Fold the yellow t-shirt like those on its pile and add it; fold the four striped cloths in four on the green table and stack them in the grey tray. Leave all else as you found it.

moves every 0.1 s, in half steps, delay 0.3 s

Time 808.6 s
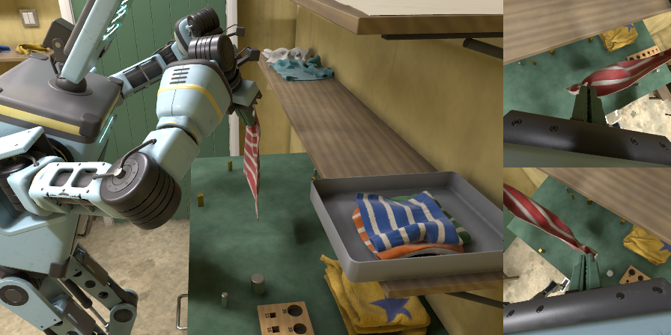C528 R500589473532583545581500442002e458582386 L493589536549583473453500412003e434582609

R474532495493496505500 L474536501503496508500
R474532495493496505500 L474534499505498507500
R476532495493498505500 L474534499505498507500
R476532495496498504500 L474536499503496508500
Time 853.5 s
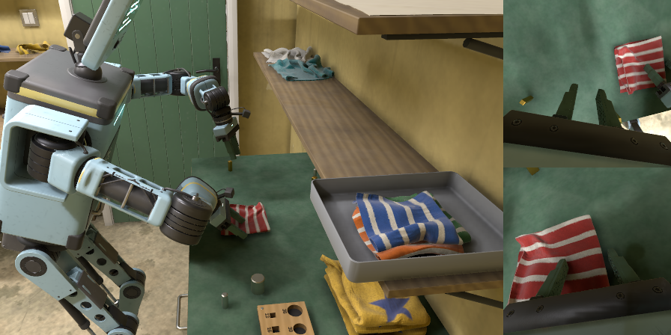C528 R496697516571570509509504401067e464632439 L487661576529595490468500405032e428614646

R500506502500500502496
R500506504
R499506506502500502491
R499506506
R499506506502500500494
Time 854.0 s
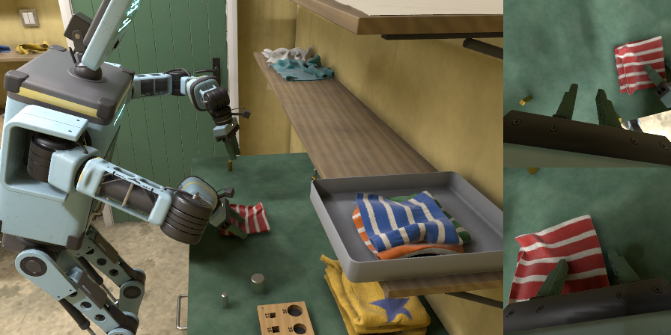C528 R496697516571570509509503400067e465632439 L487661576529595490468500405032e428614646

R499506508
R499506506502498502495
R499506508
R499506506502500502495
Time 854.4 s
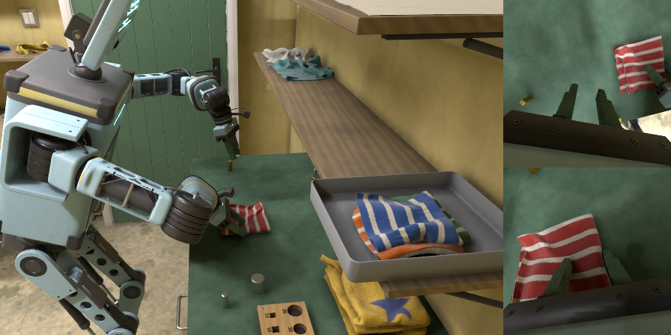C528 R496697517571570509509504400053e465632440 L487661576529595490468500405032e428614646

R499506508
R499506506502498502495
R499506508
R499506506502500500495
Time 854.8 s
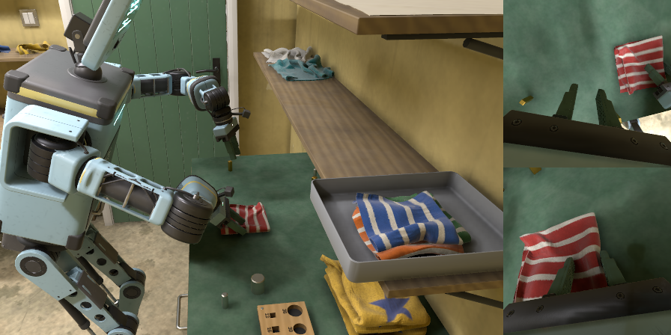C528 R496697518571570510509505401043e465633441 L487661576529595490468500405032e428614646

R499506508
R499506506500500502495
R499506508502498502500
R499506506502500502495
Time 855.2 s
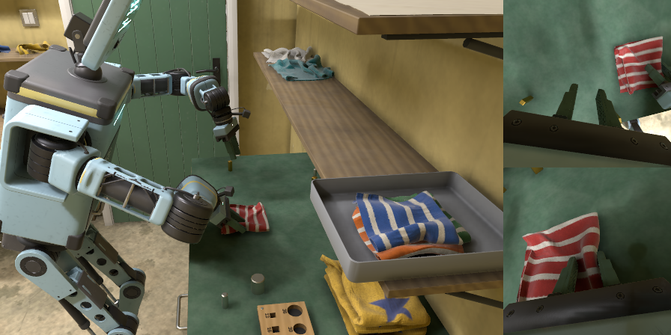C528 R496697519571570511509506401033e465633441 L487661576529595490468500405032e428614646

R499506506
R500506504500500502496
R499506506
R499506506500500500494
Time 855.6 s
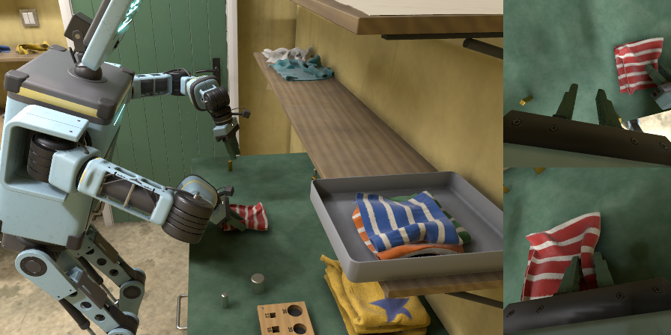C528 R495697521570570512509508401023e465633442 L487661576529595490468500405032e428614646

R499506506
R497506506500498502493
R497506506500498502493
R497508506500498502494
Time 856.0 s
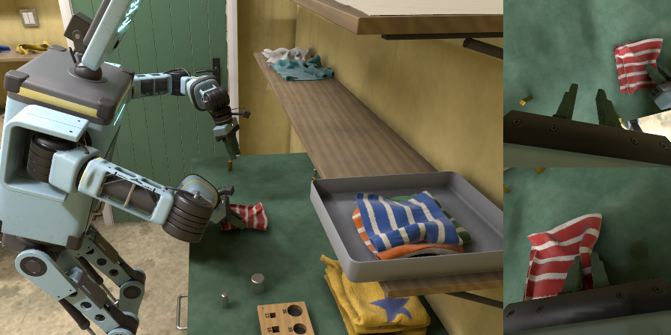C528 R495697521571570512509508401015e465633443 L487661576529595490468500405032e428614646

R498506504500498502494
R498506504500500502495
R498506504500500502495
R498506504500498502495
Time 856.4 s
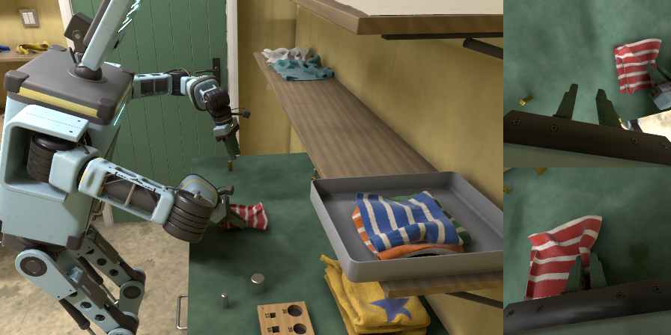C528 R496697522571570512509508401010e465633443 L487661576529595490468500405032e428614646

hold
hold
R500500502
R498500504
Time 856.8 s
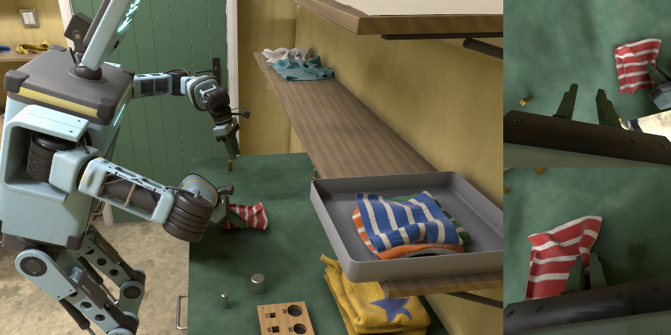C528 R496697522571570511509507401010e465633443 L487661576529595490468500405032e428614646

hold
R498500504
R498498502
hold
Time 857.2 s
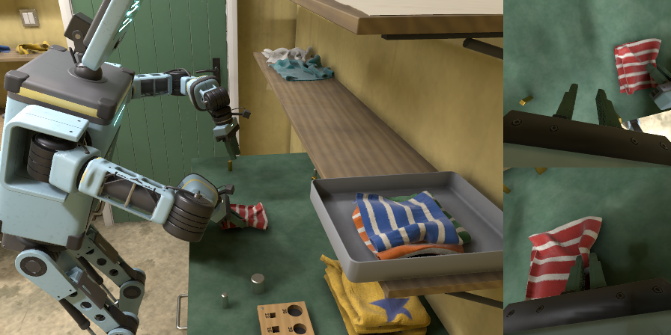C528 R496697522570570512509507401009e465633443 L487661576529595490468500405032e428614646

hold
hold
R500496500
R500492502
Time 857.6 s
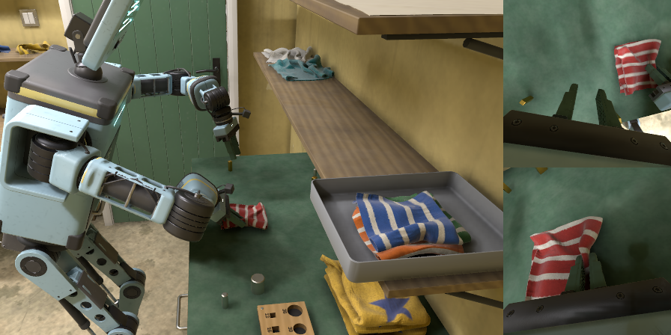C528 R495697522570570512509507401009e465633443 L487661577529595490468500405032e428614646

R500486502e506486501
R500480504502500500500
R499472506
R499468506
R501466506500502502500
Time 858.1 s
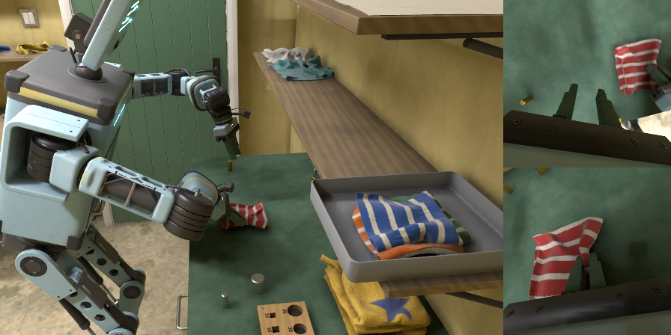C528 R495695522570570512510507401009e465632443 L487661577529595490468500405032e428614646

R501468506
R499468510
R497468512
R497470512e507480511
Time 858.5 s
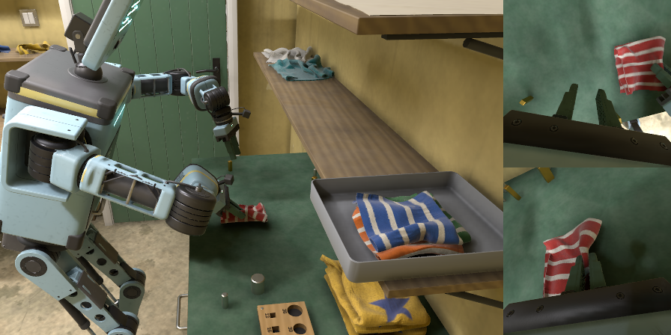C528 R495688524570571512509508401009e467629443 L487661576529595490468500405032e428614646

R499470512
R499468512498500500500
R499468510
R499468506498500500500
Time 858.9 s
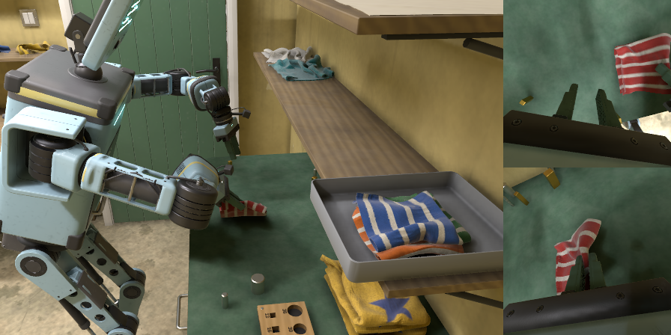C528 R495681526570571512509508401009e468625445 L487661577529595490468500405032e428614646

R500468504
R500466504498500500500
R500466502
R500466502498500500500
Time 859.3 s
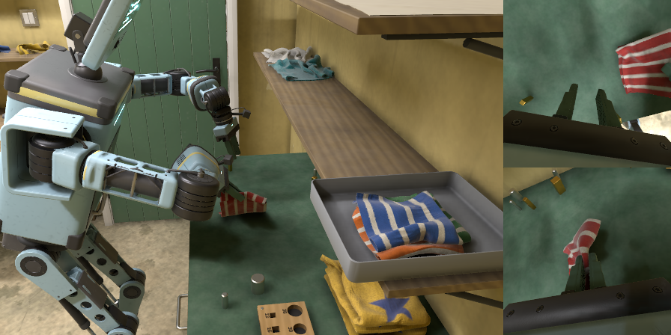C528 R494674528570571511509507401009e469622447 L487661577529595490468500405032e428614646

R502468500e506474505
R502466502498500498500
R500468502498500500500
R500472500498500500500
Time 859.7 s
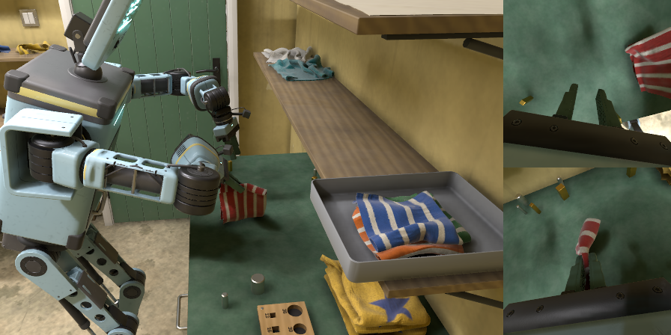C528 R494667529570571511509506401009e470618448 L487661577529595490468500405032e428614646

R500476500
R500482500
R500488500
R500494500498500500500
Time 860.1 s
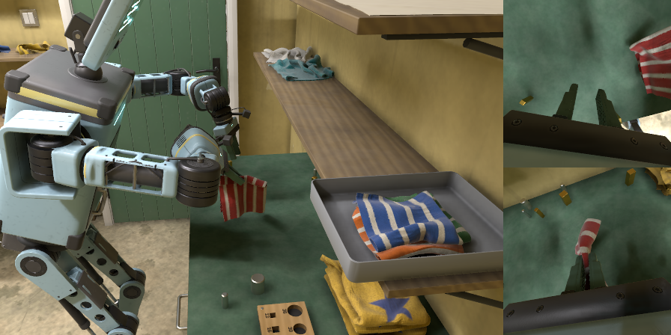C528 R494660529570571510509504401009e471613448 L487661577529595490468500405032e428614646

hold
hold
hold
hold
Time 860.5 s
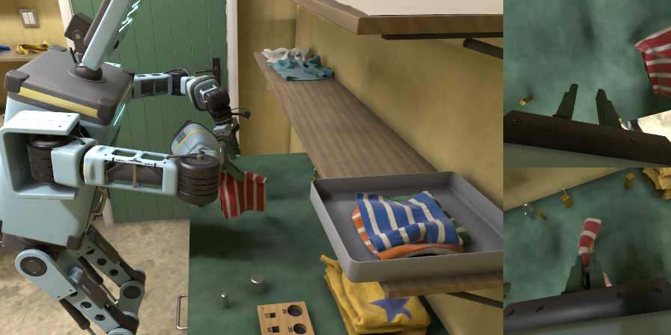C528 R494657529570571509509504401009e471611449 L487661576529595490468500405032e428614646

hold
hold
hold
hold
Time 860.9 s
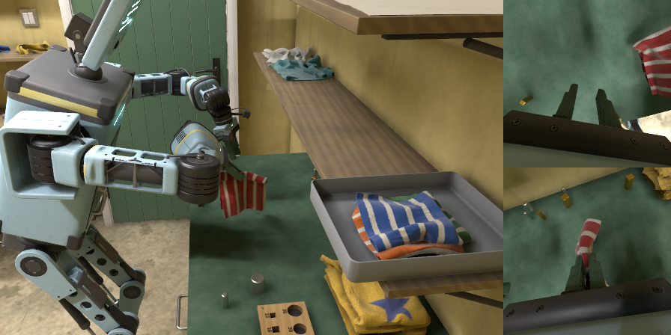C528 R494657529570571509509504400009e471611449 L487661576529595490468500405032e428614646

hold
hold
hold
hold
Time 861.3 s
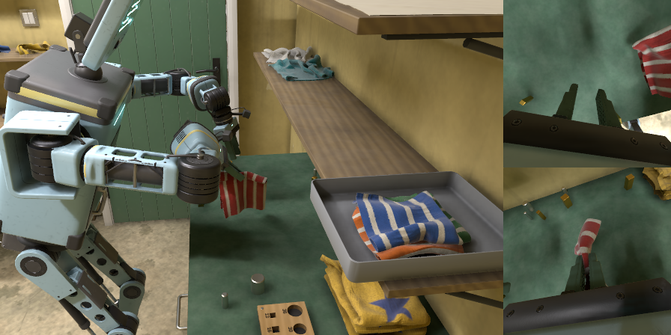C528 R494657529570571509509504400009e471611449 L487661577529595490468500405032e428614646

hold
hold
hold
hold
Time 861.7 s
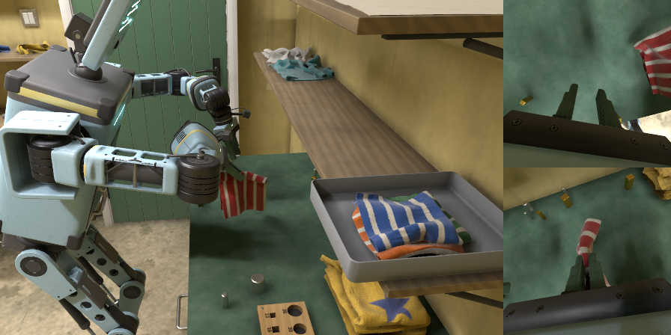C528 R494657529570571509509504400009e471611449 L487661577529595490468500405032e428614646

hold
hold
hold
hold
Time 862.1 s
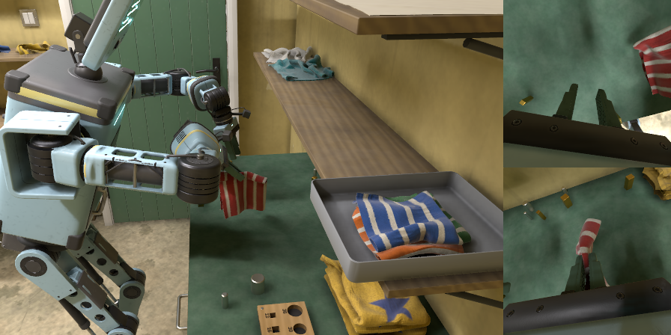C528 R494657529570571509509504400009e471611449 L487661577529595490468500405032e428614646

hold
hold
hold
hold
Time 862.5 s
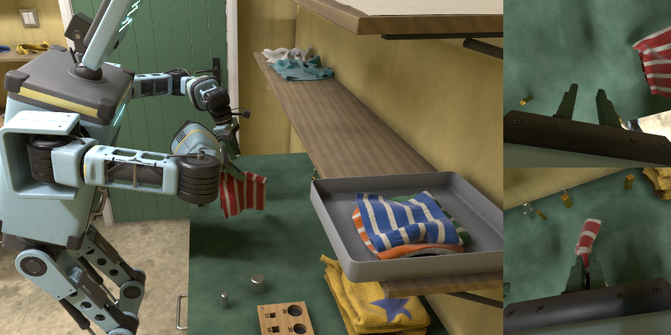C528 R494657529570571509509504400009e471611449 L487661576529595490468500405032e428614646

hold
hold
hold
hold
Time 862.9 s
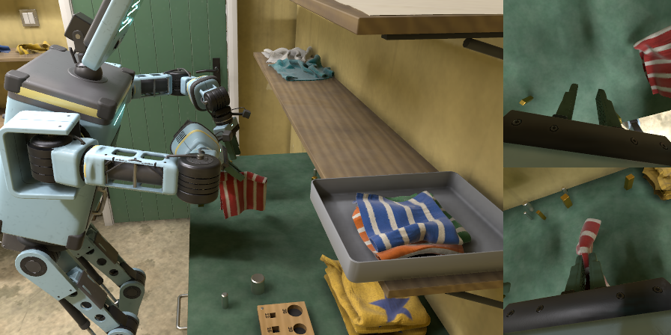C528 R494657529570571509509504400009e471611449 L487661576529595490468500405032e428614646

hold
hold
hold
R500492496
R501482492
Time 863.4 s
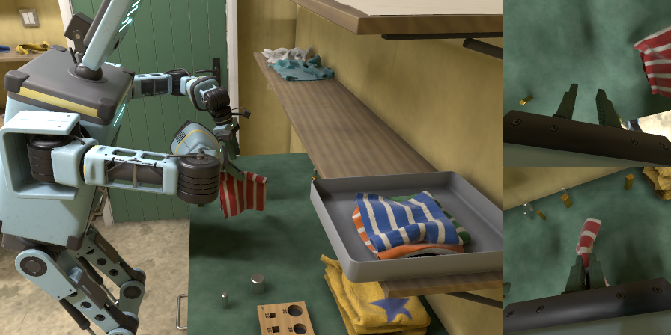C528 R494657529570571509509504400009e471611449 L487661576529595490468500405032e428614646

R501470490
R499462488500500498500
R498452486498498498500
R500444482498498498500
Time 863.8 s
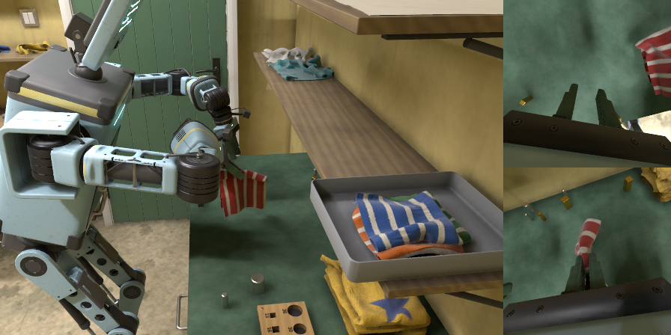C528 R494654528570571509509503401009e471610448 L487661577529595490468500405032e428614646

R500440480498500498500e498460482
R500440482498500498500e498458482
R500440482
R500442482498500498500
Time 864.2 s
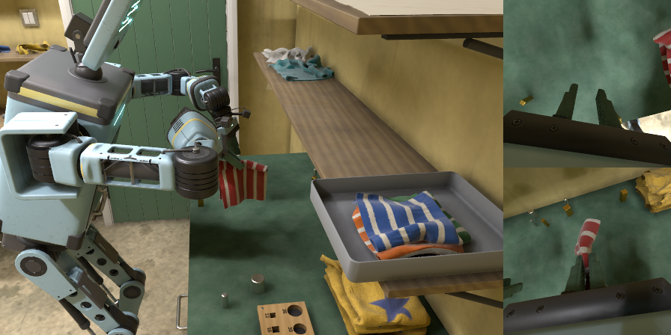C528 R494643524571570509510503401009e471605444 L487661577529595490468500405032e428614646

R500440482
R500440482
R498440482500500498500
R500440482
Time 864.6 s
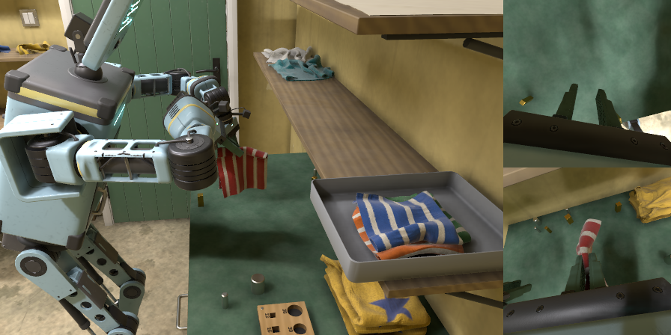C528 R494630521572569509511501401009e470597441 L487661577529595490468500405032e428614646

R500440482498500498500e490460483
R500440482
R500440484498502498500e489462487
R502440484e484450484
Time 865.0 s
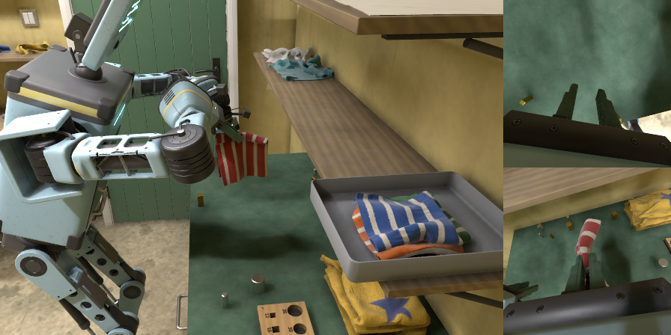C528 R494616516573568509511501401009e469590437 L487661576529595490468500405032e428614646

R502438484500500498500e480448482
R502438484500500498500e484458482
R502442484500500498500
R502440484
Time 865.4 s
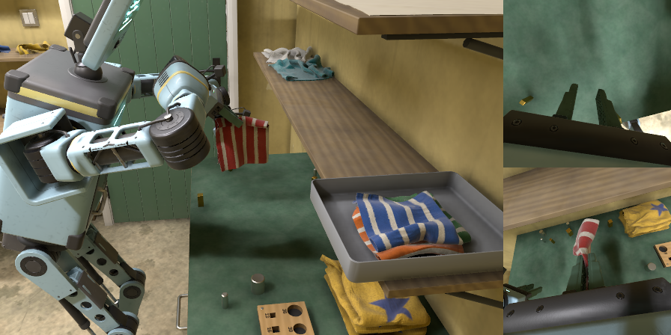C528 R494603513574567508511500401006e466581434 L487661577529595490468500405032e428614646

R502438484500500498500
R502440484500500498500e477460488
R502440484500500498500e470450483
R502438484500502498500
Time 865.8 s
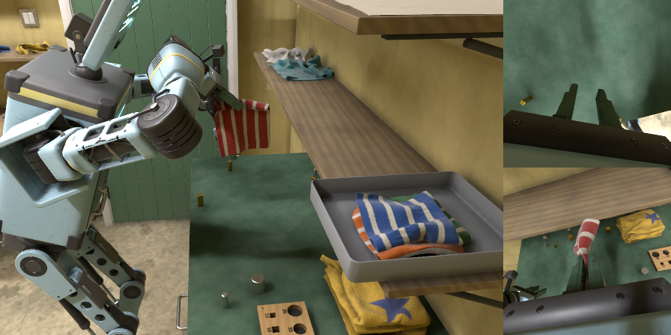C528 R494590509574566508511500401006e462573431 L487661576529595490468500405032e428614646

R501440486500502498500
R501442486500500498500
R501448488
R501456488500500498500
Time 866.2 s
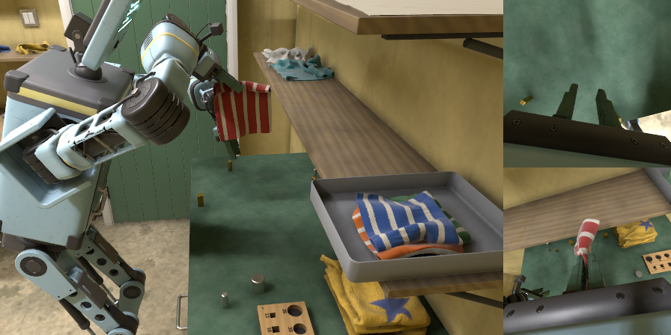C528 R494576506575565508511500401006e457564428 L487661576529595490468500405032e428614646

R501468492
R500476496500500498500
R500488498
hold
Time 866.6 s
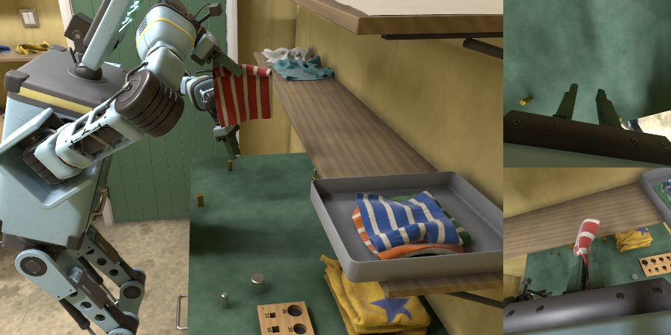C528 R494566503576565509511500401006e455561427 L487661577529595490468500405032e428614646

hold
hold
hold
hold
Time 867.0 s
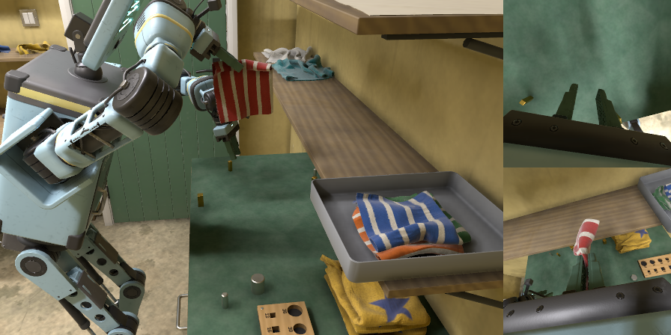C528 R494563503576564509511500401006e454559427 L487661577529595490468500405032e428614646

hold
hold
hold
hold
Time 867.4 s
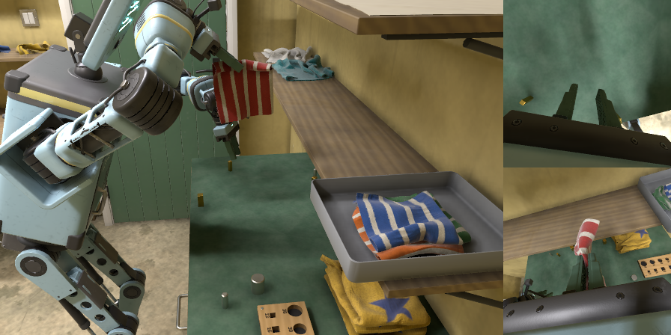C528 R494563503576564509511500401006e454560427 L487661577529595490468500405032e428614646

hold
hold
hold
hold
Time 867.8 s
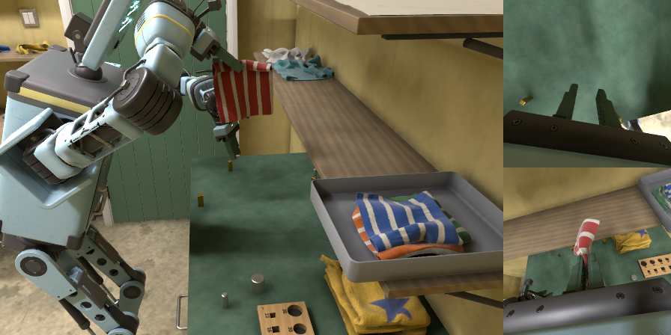C528 R494563503576564509511500401006e454560427 L487661576529595490468500405032e428614646

hold
hold
hold
hold
hold
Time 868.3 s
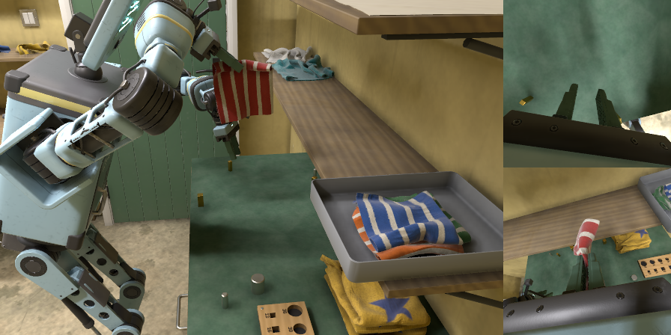C528 R494563503576564509511500401006e454560427 L487661576529595490468500405032e428614646

B500497500
B501494500
B502490500
B502486500
R502500498 B502482500
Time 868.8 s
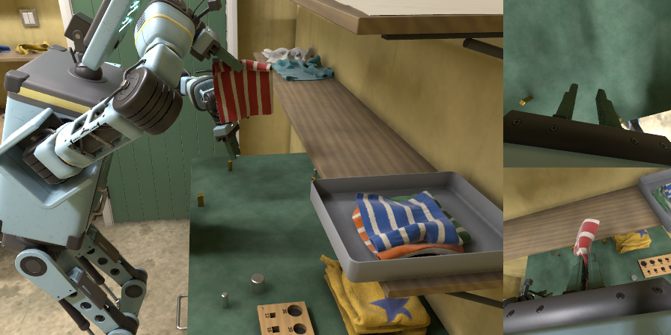C528 R494563503576564509511500401006e454560427 L487661576529595490468500405032e428614645

B503478500
B504475500
B504473501
B504471501
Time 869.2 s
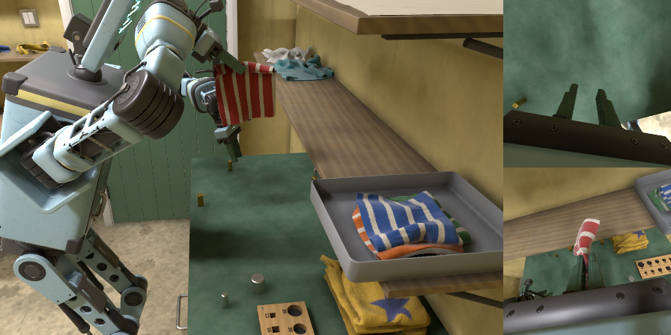C528 R496563497576564509511500401006e455560421 L489661571529595490468500405032e429614640

B505468500
B505466500
B505464500
B505463500
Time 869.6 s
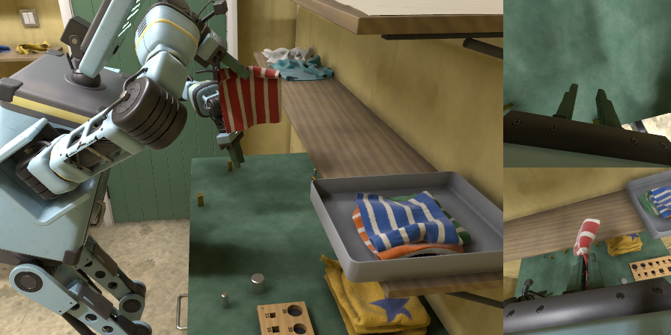C528 R499563485576564509511500401006e459560410 L492661559529595490468500405032e432614628

B505463500
B506462501
B506462501
B505463500
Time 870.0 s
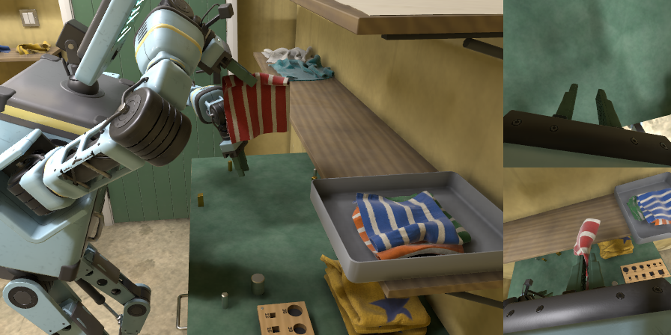C528 R503563470576564509511500401006e462559395 L495661544529595490468500405032e436614613

B505464500
B505465500
B505466500
B505468500
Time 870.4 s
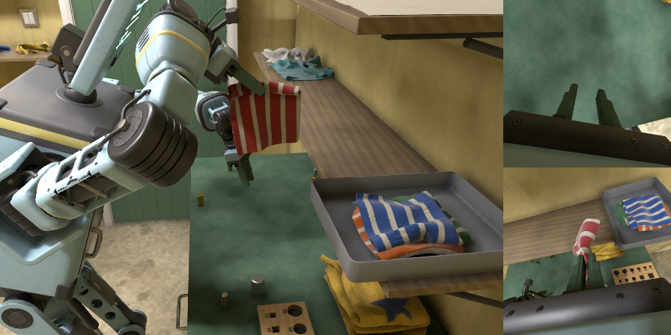C528 R507563454576564509511500401006e467560378 L500661527529595490469500405032e440614597

B504471501
B504474501
B503477500
B503480500
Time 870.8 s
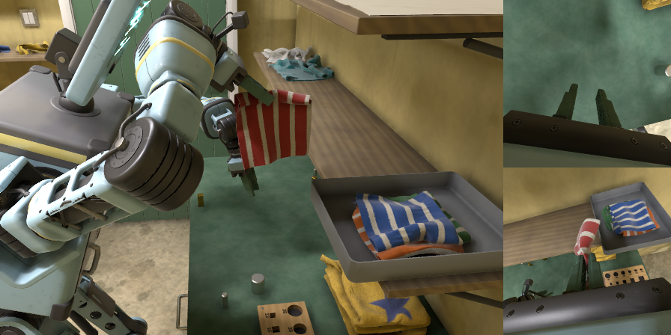C528 R511563439576564509511500401006e471560364 L503661513529595490469500405032e444614582

B502483500
B502486500
B501490500
B501495500
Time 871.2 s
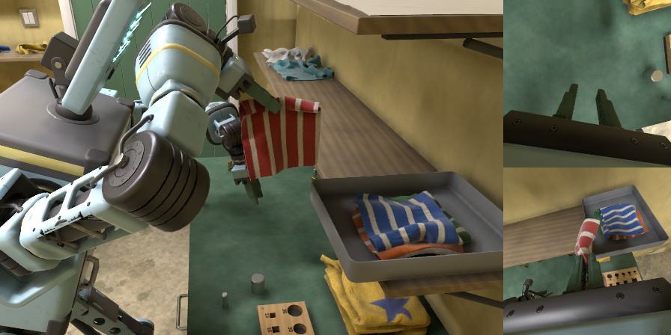C528 R514563429576564509511500401006e473560354 L506661503529595490469500405032e447614572

L500500502
hold
hold
hold
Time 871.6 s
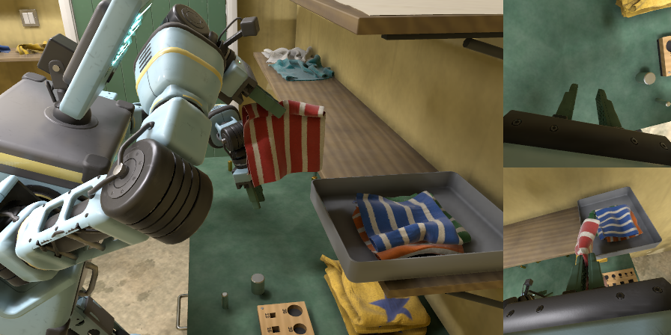C528 R515563424576564509512500401006e475560349 L507661498529595490469500405032e448614567

hold
hold
hold
hold
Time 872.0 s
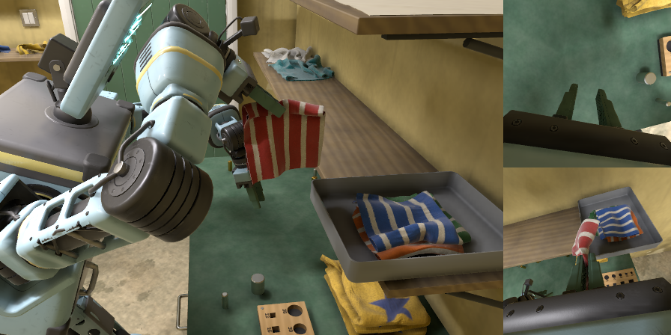C528 R515563425576564509511500401006e475560349 L507661499529595490469500405032e448614568

hold
hold
hold
hold
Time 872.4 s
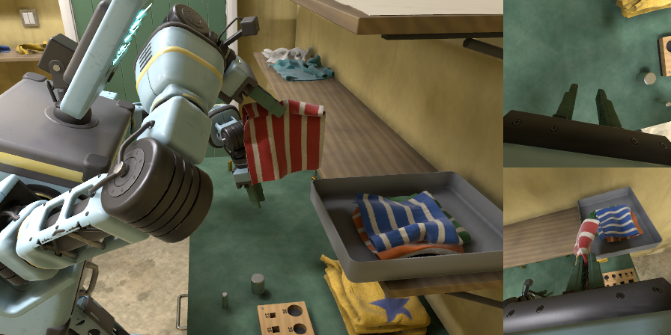C528 R515563425576564509511500401006e475560349 L507661499529595490469500405032e448614567

hold
hold
hold
hold
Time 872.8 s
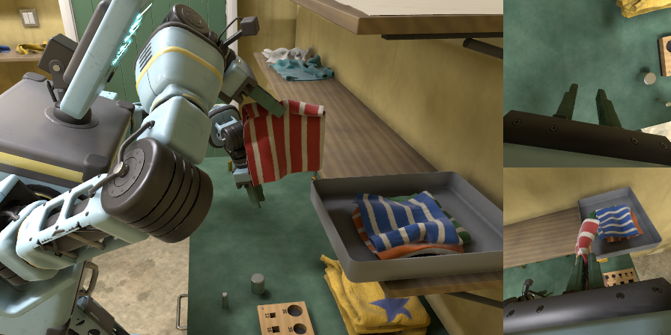C528 R515563425576564509511500401006e475560349 L507661498529595490469500405032e448614567

hold
hold
hold
hold
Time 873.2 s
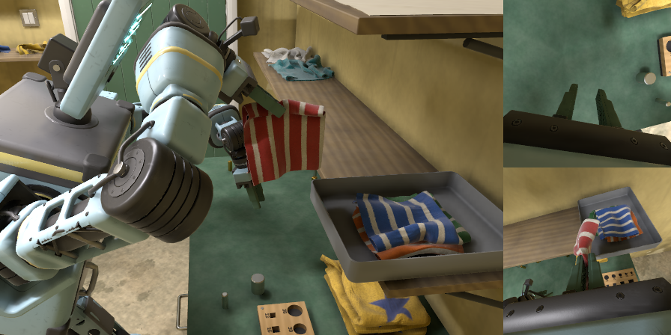C528 R515563425576564509511500401006e475560349 L507661498529595490469500405032e448614567

hold
hold
hold
hold
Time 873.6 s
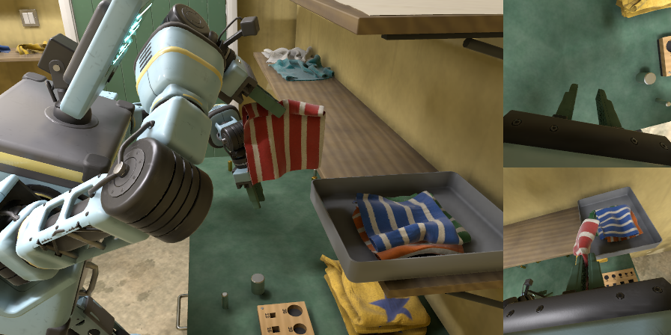C528 R515563425576564509511500401006e475560349 L507661498529595490469500405032e448614567

hold
hold
hold
hold
